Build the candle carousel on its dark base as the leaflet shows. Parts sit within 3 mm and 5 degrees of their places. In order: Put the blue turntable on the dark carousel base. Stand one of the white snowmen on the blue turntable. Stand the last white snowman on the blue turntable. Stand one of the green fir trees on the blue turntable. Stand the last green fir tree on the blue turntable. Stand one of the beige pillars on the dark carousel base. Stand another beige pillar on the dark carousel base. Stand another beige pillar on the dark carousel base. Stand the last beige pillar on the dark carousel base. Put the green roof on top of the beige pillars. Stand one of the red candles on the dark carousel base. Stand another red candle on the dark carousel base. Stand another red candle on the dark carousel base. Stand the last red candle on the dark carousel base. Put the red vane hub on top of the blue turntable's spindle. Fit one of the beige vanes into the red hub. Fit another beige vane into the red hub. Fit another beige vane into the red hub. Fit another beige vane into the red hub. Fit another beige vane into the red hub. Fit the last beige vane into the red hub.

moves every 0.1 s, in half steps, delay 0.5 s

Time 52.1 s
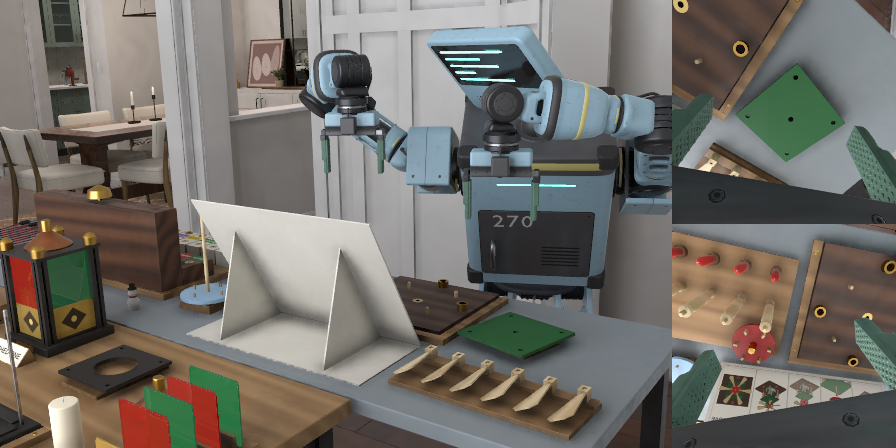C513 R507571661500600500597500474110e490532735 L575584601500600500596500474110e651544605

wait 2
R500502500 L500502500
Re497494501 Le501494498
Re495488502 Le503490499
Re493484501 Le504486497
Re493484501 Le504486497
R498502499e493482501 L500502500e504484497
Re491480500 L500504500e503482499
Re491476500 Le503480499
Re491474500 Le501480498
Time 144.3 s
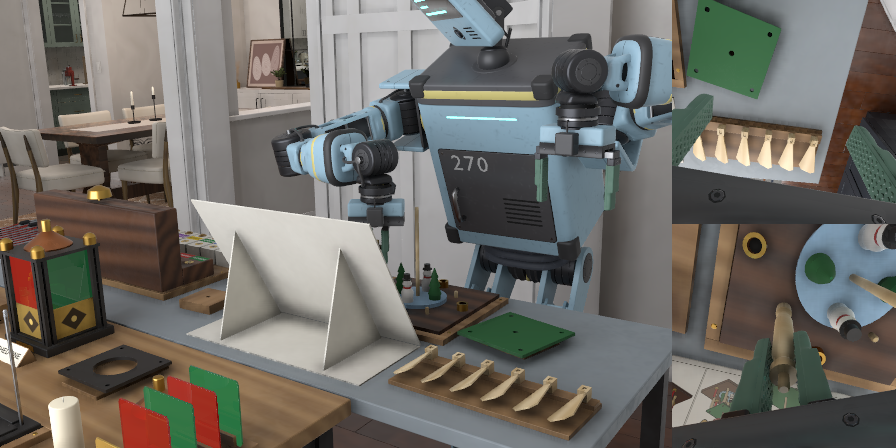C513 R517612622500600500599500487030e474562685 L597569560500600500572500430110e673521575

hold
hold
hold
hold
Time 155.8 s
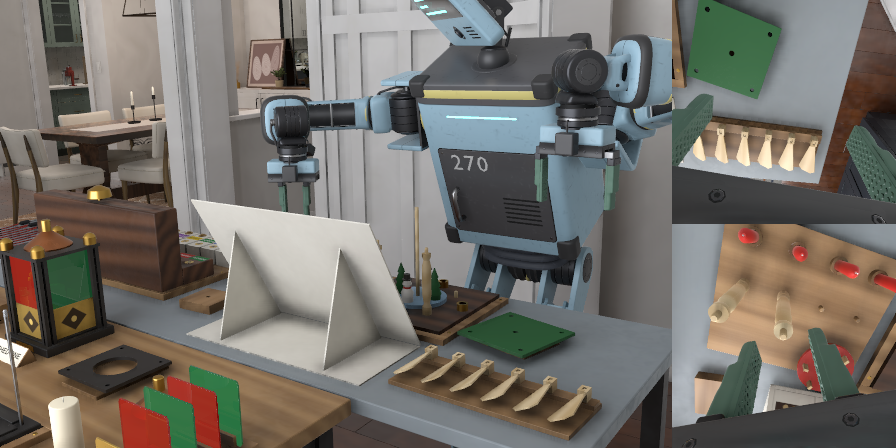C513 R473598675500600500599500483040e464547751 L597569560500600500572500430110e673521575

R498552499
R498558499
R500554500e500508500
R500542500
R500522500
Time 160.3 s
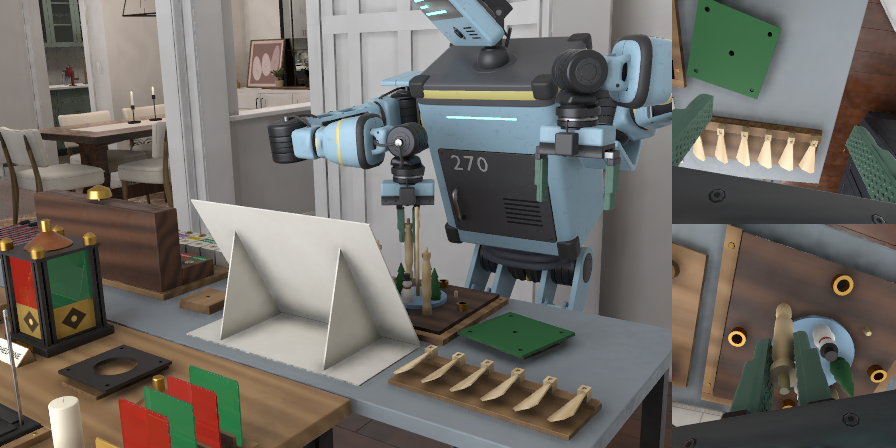C513 R535607645500600500599500487017e471554688 L597569560500600500572500430110e673521575

R500514500
R500512500
hold
hold
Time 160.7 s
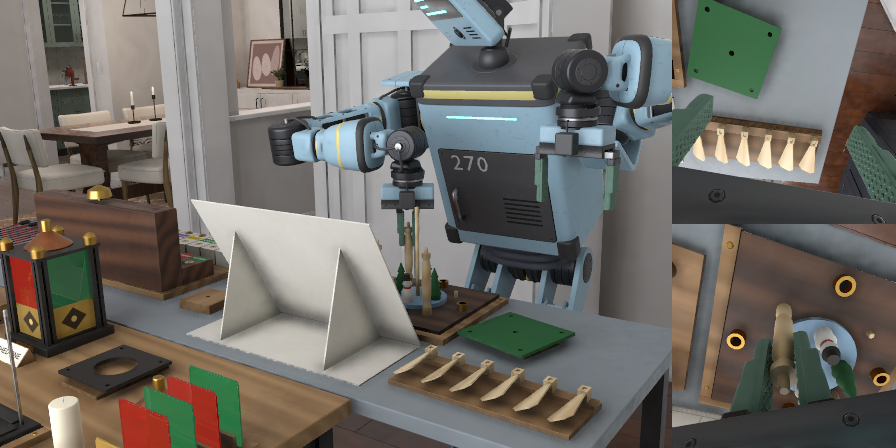C513 R535609645500600500599500487017e471556688 L597569560500600500572500430110e673521575

R500502500500500500513
hold
hold
hold
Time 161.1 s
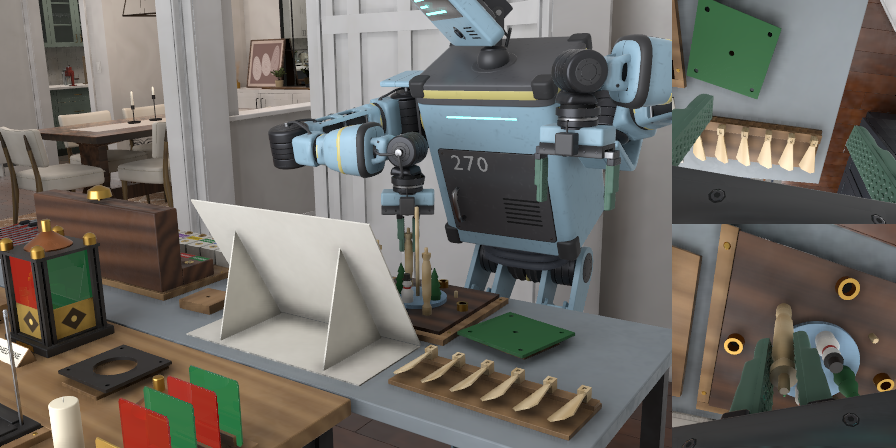C513 R535612645500600500599500487017e471557688 L597569560500600500572500430110e673521575

hold
hold
hold
hold
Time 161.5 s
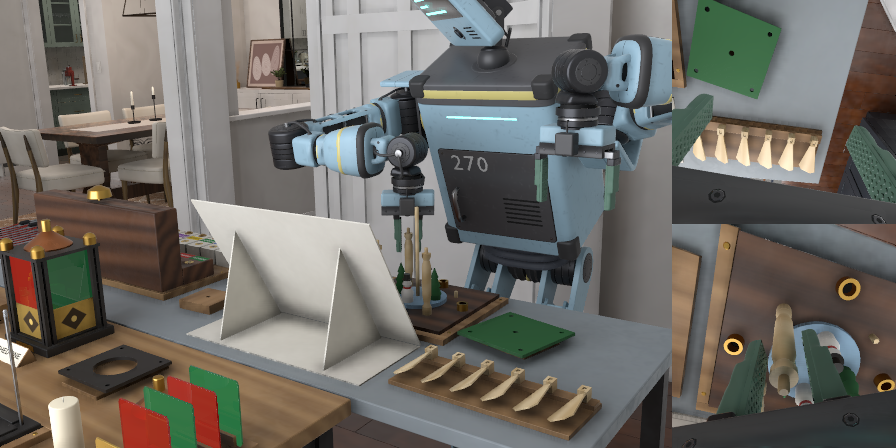C513 R535612645500600500599500487030e471558688 L597569560500600500572500430110e673521575

hold
hold
hold
hold
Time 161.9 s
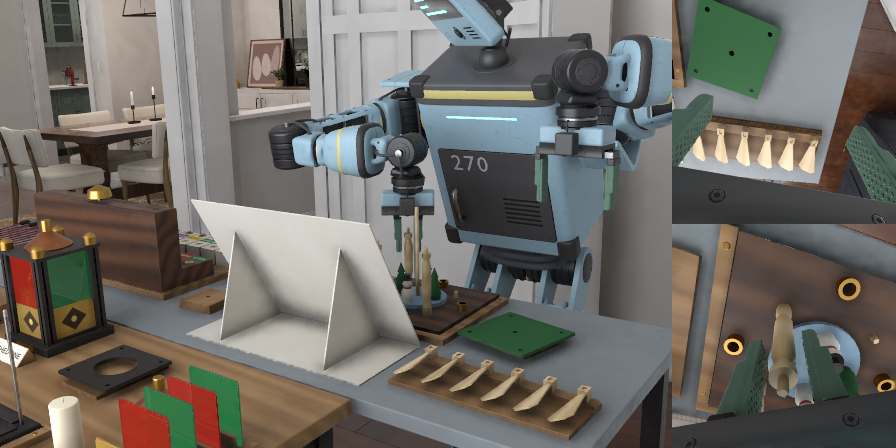C513 R535612645500600500599500487030e471558688 L597569560500600500572500430110e673521575

R500484500500500500510
R500466500
R500444500
R497430501
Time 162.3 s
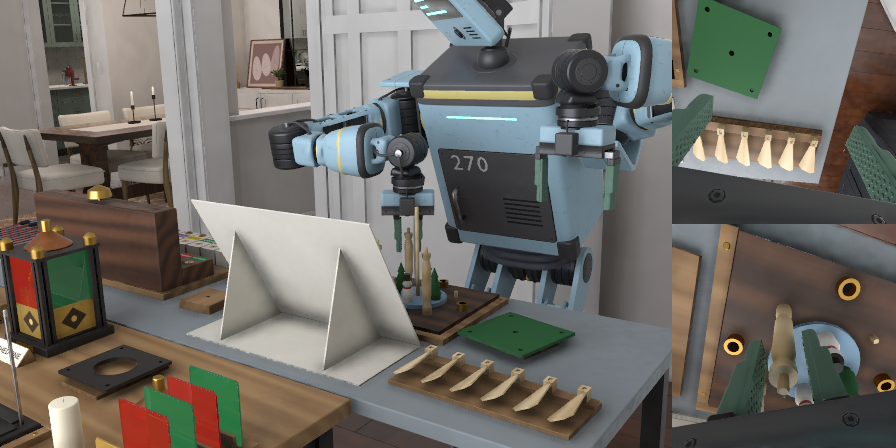C513 R535612645500600500599500487030e471558688 L597569560500600500572500430110e673521575

R488424507e491450509
R472428515
R442440531500502500500
R411456549
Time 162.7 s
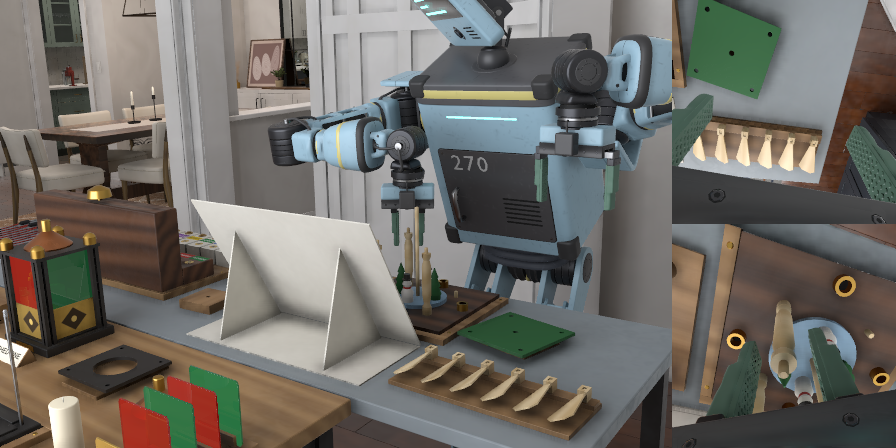C513 R535607645500600500599500487040e471556688 L597569560500600500572500430110e673521575

R390466559
R385472561500502500500
R382482562
R381494564502502501500e496498634
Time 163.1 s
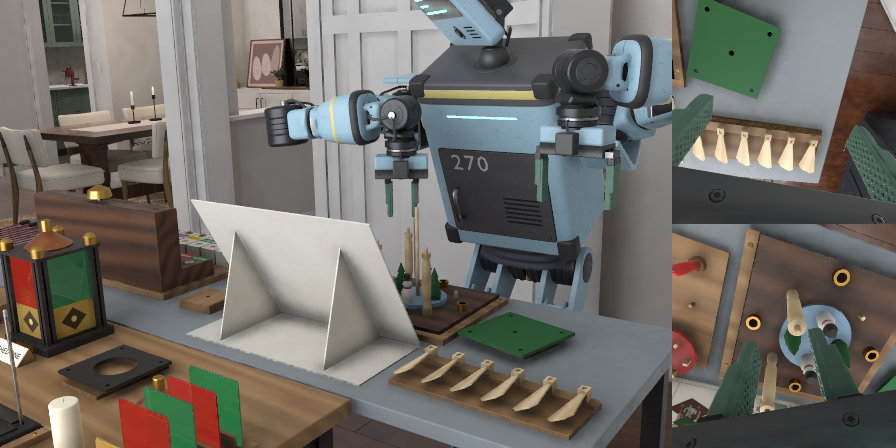C513 R528590648499600500599500487040e467545695 L597569560500600500572500430110e673521575

R381504564502502501500e507500631
R382512562e516504615
R382522562499502502500e524506605
R387534560e526508591
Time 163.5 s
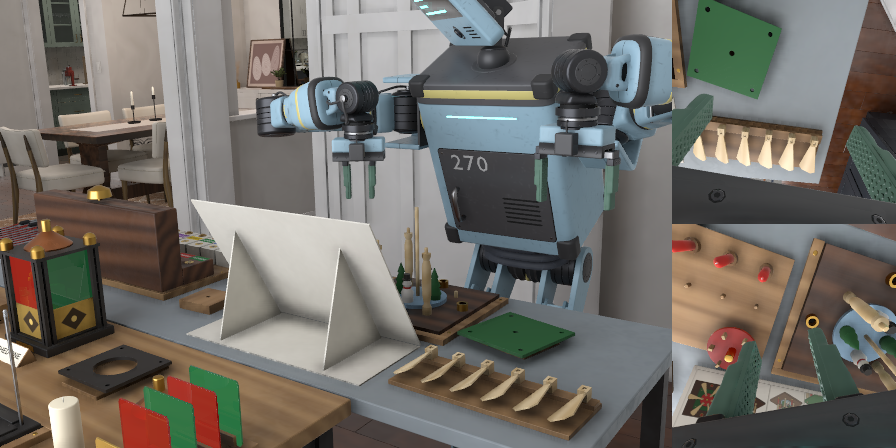C513 R504584661500600499599500485040e460543724 L597569560500600500572500430110e673521575

R404542550502502501500
R426548537
R458546522
R485536508499500502500
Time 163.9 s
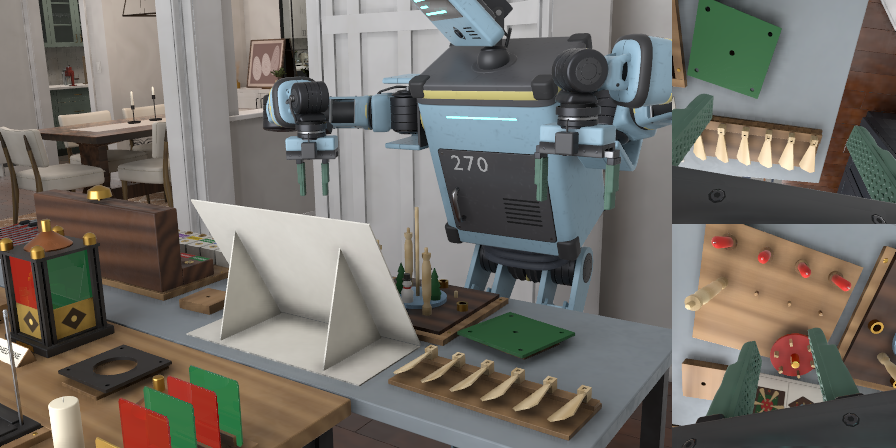C513 R478586675500600500599500484040e464544750 L597569560500600500572500430110e673521575

R497520501
hold
hold
hold
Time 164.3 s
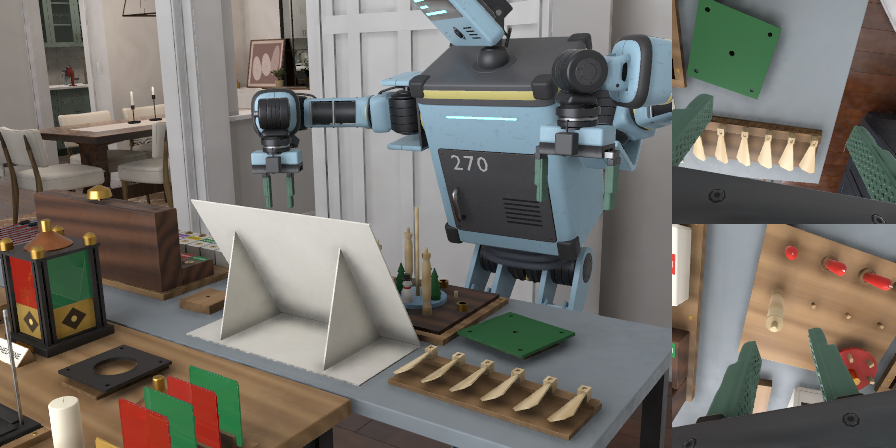C513 R462595684500600500599500483040e467545760 L597569560500600500572500430110e673521575

hold
R501518498
R501536498
R500552500
R498560499
R500556500
